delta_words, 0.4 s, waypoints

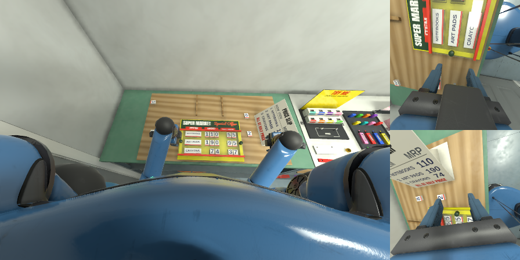R 406 670 247, 20 94 28, 0 29 -96, 60. L -107 682 282, 6 99 16, -10 16 -98, 60. Base. Camera 1667, 0 90 44, 100 0 0

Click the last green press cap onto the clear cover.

done
